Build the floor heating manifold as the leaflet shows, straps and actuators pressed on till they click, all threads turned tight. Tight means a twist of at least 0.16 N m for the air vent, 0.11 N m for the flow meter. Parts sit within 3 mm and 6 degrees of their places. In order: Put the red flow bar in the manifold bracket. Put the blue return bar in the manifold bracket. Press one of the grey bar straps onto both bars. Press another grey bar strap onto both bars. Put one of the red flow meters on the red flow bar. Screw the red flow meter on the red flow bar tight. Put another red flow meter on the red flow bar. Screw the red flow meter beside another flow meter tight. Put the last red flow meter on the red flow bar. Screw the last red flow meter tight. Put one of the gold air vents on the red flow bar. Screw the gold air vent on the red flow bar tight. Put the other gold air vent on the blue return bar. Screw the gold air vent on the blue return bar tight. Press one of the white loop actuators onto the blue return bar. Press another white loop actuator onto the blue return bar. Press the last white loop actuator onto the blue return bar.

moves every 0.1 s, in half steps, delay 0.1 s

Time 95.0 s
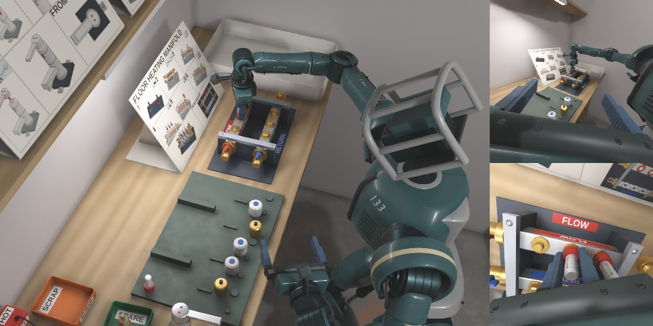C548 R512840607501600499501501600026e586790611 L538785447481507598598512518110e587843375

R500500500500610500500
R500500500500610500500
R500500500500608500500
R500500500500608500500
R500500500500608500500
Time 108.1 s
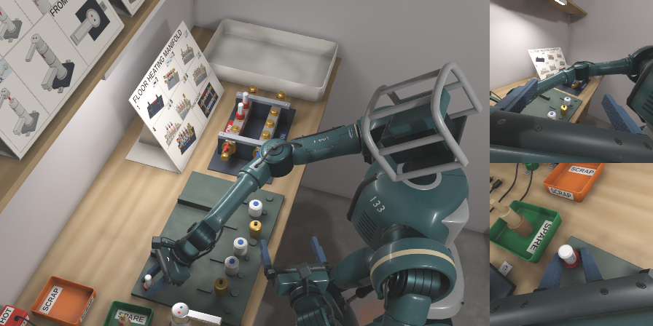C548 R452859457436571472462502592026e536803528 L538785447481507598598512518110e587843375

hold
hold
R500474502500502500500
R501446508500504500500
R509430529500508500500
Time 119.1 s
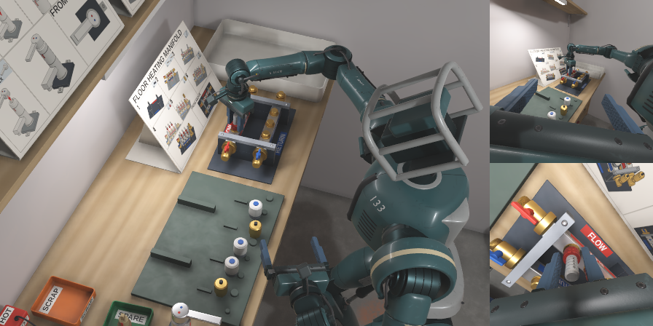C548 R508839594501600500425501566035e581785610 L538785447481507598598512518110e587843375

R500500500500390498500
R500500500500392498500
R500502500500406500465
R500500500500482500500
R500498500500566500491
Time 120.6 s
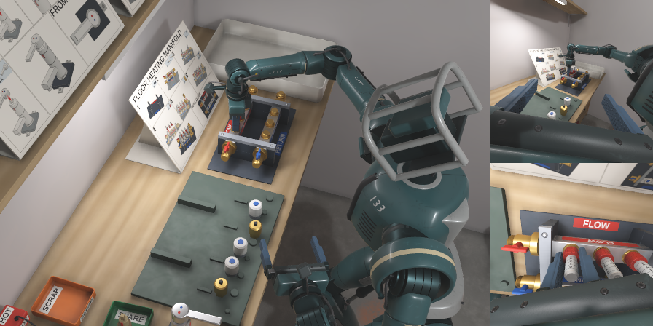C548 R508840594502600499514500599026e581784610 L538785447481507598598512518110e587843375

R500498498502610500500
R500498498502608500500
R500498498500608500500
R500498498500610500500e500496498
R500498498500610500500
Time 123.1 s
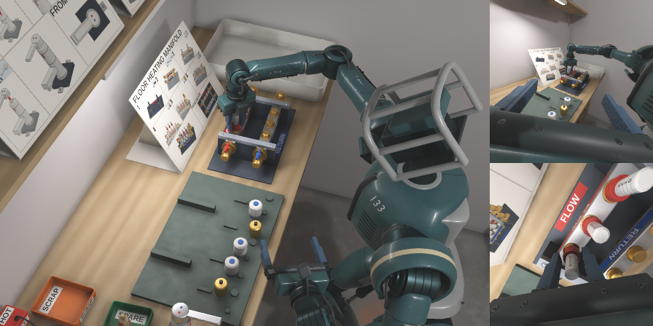C548 R508840594501600500576499565035e581785610 L538785447481507598598512518110e587843375

R500500502500400498500e500496498
R500500500500400498500
R500500498498400500500
R500500500500400500500
R500500500500400500500
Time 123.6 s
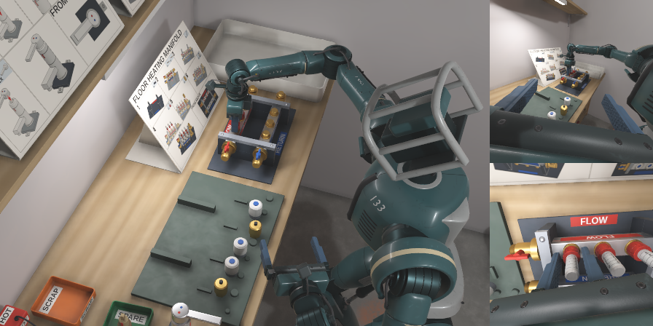C548 R508840594502600500491501600035e581785610 L538785447481507598598512518110e587843375

R500500500500400500500
R500500500500400500500e500494500 Le498500500
R500500500500400500500
R500500500498402500500
R500500500500400498500
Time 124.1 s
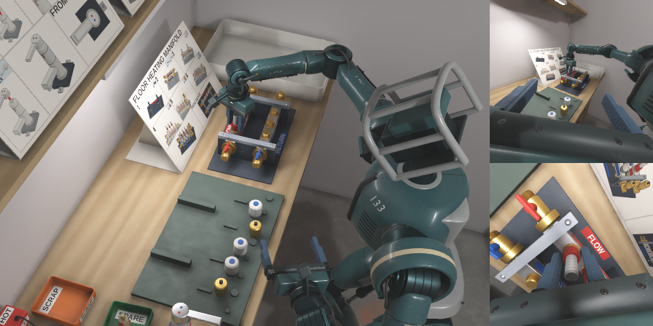C548 R508840594501600500414501551035e581784610 L538785447481507598598512518110e587843375

R500500502500400498500
R500500500500400500500
R500500500500414500465
R500500500500486500500
R500500500500566500486e502496498
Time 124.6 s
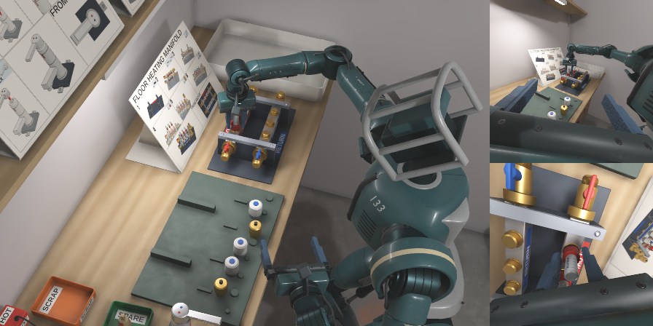C548 R508840594501600500404501472030e581785610 L538785447481507598598512518110e587843375

R500500500500604500500
R500500500500610500500
R500500500500610502500
R500500500500610502500
R500500500500610500500e500494500 Le498500500
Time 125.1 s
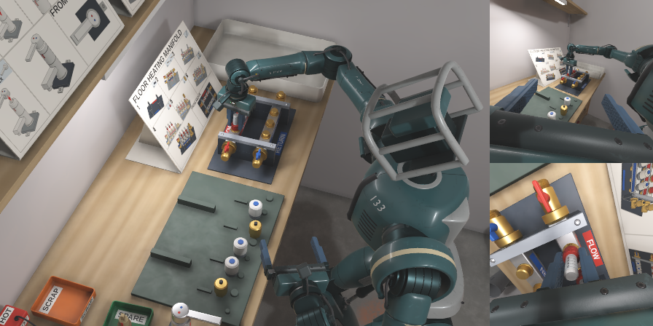C548 R508840594501600500422501563026e581785610 L538785447481507598598512518110e587843375

R500500500500610500500
R500500500502610500500
R500500500502608500500
R500500500502608500500
R500500500502610500500
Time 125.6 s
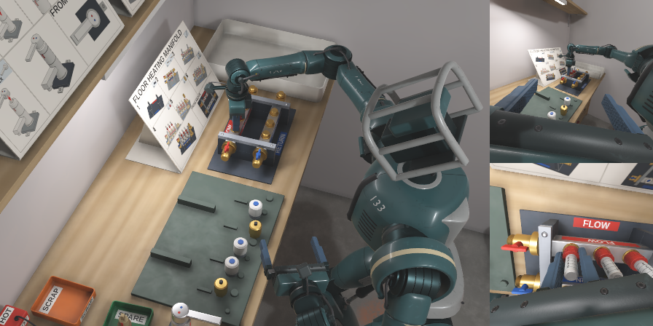C548 R508840594502600499514501599026e581785610 L538785447481507598598512518110e587843375

R500500500502610500500e502496498
R500500500502610500500
R500500500502610500500
R500500500502608500500
R500500500500608500500
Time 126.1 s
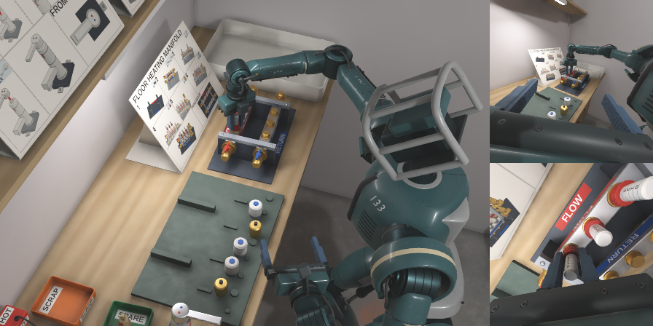C548 R508840594501600499593499538026e581785610 L538785447481507598598512518110e587843375

R500500500500610500500e498494500 Le498500500
R500500500500610500500
R500500500500610500500
R500500500500610500500
R500500500500602500500
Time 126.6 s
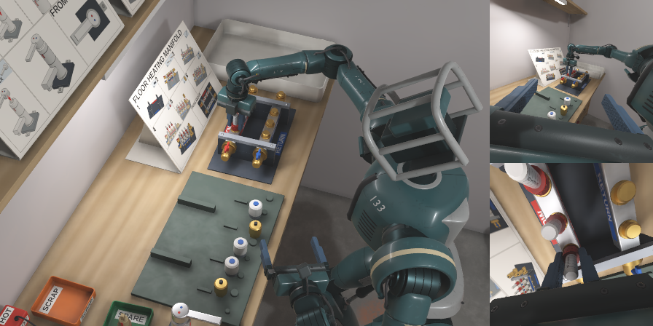C548 R508840594501600500580499439026e581784610 L538785447481507598598512518110e587843375

R500500500500562500500
R500500500500522500500
hold
hold
R500500500500454500510
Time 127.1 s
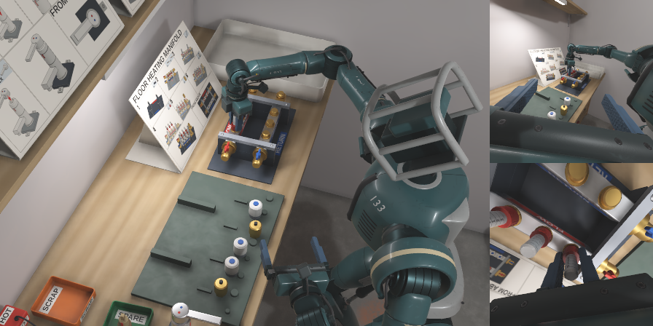C548 R508840594501600500551499414026e581784610 L538785447481507598598512518110e587843375

R500500500500408500500
R500500500500392500500e500496498
R500500500500392498500
R500500500500390500500
R500502500500390500500
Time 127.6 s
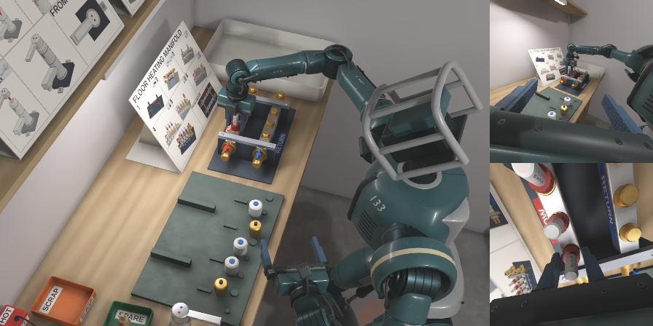C548 R508840594502600500598498482036e581784610 L538785447481507598598512518110e587843375

R500500500500392500500
R500500500500392500500
R500500500500390500500e500494500 Le498500500
R500500500500390500500
R500498500500392500500
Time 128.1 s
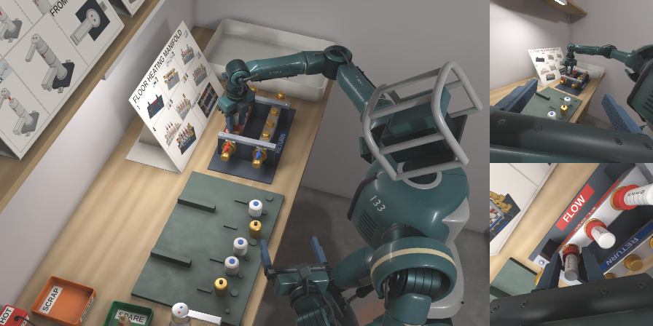C548 R508840594501600500565499576036e581784610 L538785447481507598598512518110e587843375

R500500500500392500500
R500500500500392500500
R500500500500392500500
R500500500500390500500
R500500500500390498500e500494500 Le498500500
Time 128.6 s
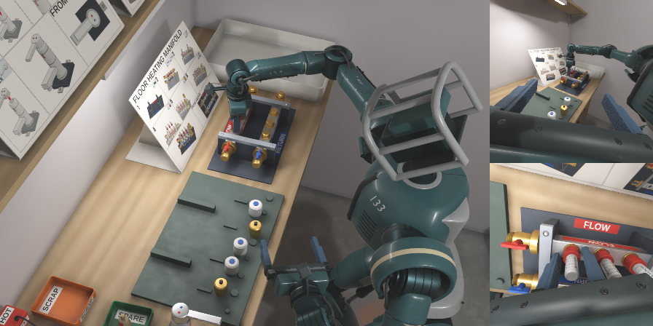C548 R508840594501600500468501595036e581785610 L538785447481507598598512518110e587843375

R500500500500392498500
R500500500500390500500
R500500500500390500500
R500500500500390500500
R500500500498392500500
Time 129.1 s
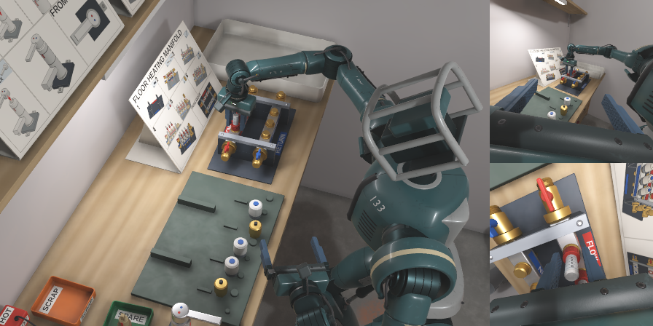C548 R508840594501600500402501520036e581785610 L538785447481507598598512518110e587843375

R500500500498406498464
R500500500500482500500
R500500500502566500490e500494500 Le498500500
R500500500500604500500
R500500500500610500500
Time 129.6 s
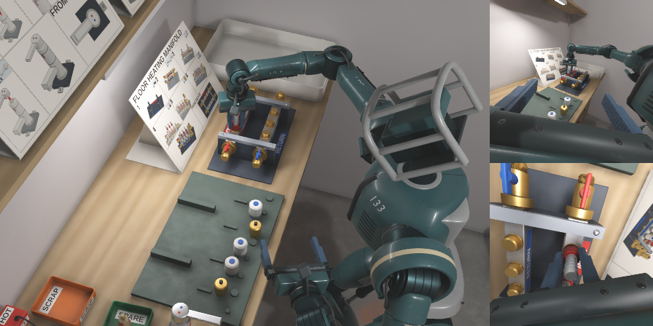C548 R508840594502600500400502506026e581784610 L538785447481507598598512518110e587843375

R500500500500608500500
R500500500502608500500
R500500500502610500500
R500500500500610500500e502496500
R500500500502610502500
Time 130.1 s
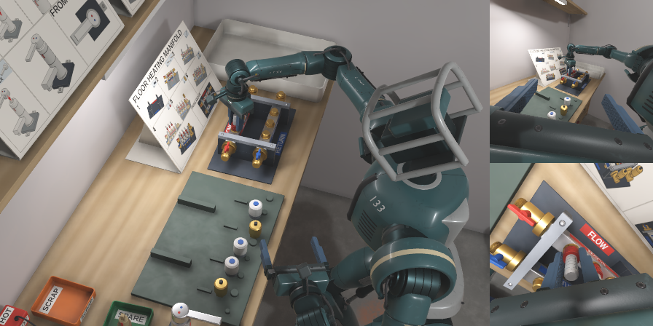C548 R508840594502600499454501589026e581785610 L538785447481507598598512518110e587843375

R500500500502608500500
R500500500500608500500
R500500500502610500500
R500500500502610500500e500494500 Le498500500
R500500500502610500500 Le499498492
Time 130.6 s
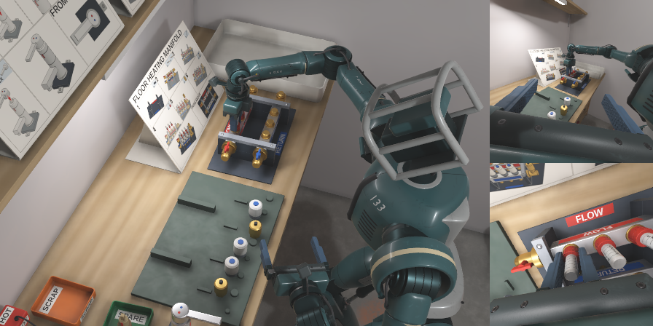C548 R508840594501600499553500585026e581784610 L538785447481507598598512518110e587843376

R500500500502610500500
R500500500502608500500
R500500500500610500500
R500500500500610500500e500496498
R500500500500610500500
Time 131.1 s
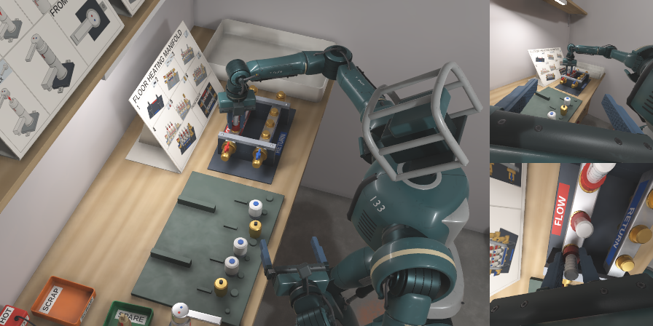C548 R508840594501600500600499498026e581784610 L538785447481507598598512518110e587843375

R500500500500610500500
R500500500500610500500
R500500500500602500500
R500500500500562500500
R500500500500522500500
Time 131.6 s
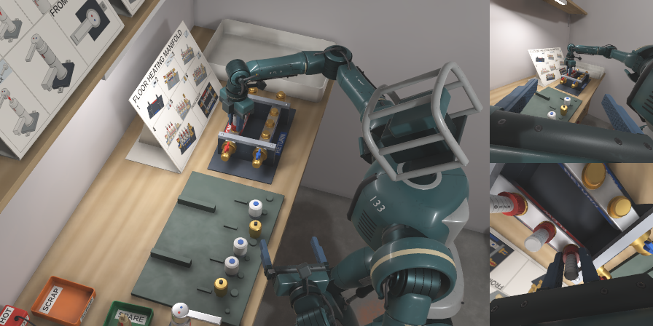C548 R508840594501600499555499416026e581785610 L538785447481507598598512518110e587843375

hold
hold
R500500500500458500510e500494498
R500500500500414500509
R500500500500398500500
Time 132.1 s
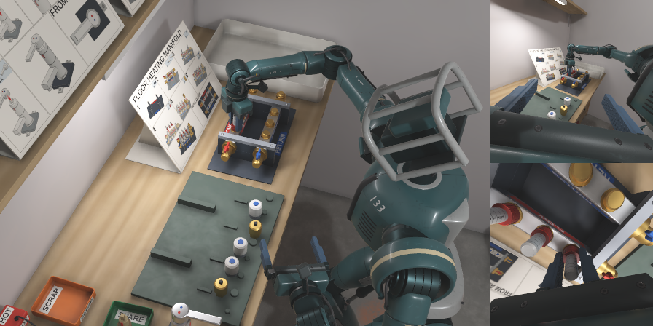C548 R508840594501600499569499428035e581784610 L538785447481507598598512518110e587843375

R500502500500398500500
R500502500500398500500
R500500500500398500500
R500498500500398500500e500494498
R500500500500398500500
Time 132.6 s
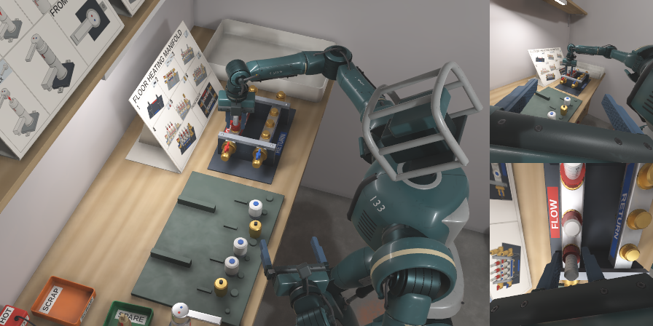C548 R508840594501600499599499516035e581784610 L538785447481507598598512518110e587843375

R500500500500396500500
R500502500500396500500
R500500500500398500500
R500498500500400500500
R500500500500398500500
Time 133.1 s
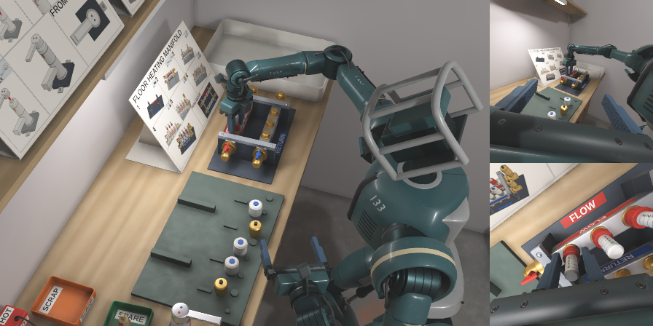C548 R508840594501600500542500591035e581785610 L538785447481507598598512518110e587843375

R500502500500396500500
R500500500500398500500e500494500 Le498500500
R500498500500398500500
R500498500500398500500
R500502500500396498500
